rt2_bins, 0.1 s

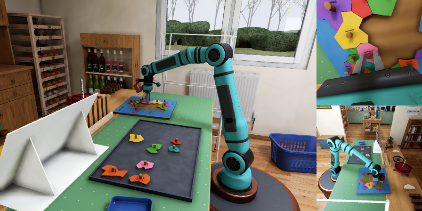R 678 -376 34, 0 0 -100, 3 100 0, 24. Camera 349 1089 527, 16 -93 -33, -98 -18 4

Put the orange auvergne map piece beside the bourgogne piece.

0 128 130 135 128 128 128 199
